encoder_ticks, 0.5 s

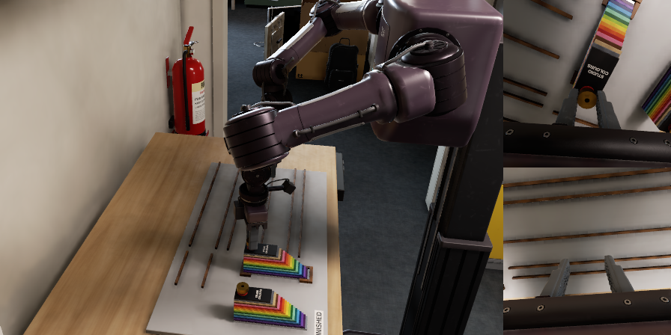R joints 67 57 -98 113 -69 -23 142, 360 -222 894, 0 0 -100, 2 -100 0, 48. L joints 73 20 -113 94 -63 -18 2, 380 59 846, 0 1 -100, -33 94 1, 24. Torso joints 849. Base. Camera 262 1047 1632, 11 -86 -50, -99 -14 3
2805,2693,936,3338,1264,1790,3666,48,2879,2281,767,3122,1334,1840,2070,24,849,0,0,2048

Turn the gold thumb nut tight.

2804,2692,935,3337,1265,1789,3665,48,2970,2229,645,3133,1416,1912,1473,19,850,0,0,2048
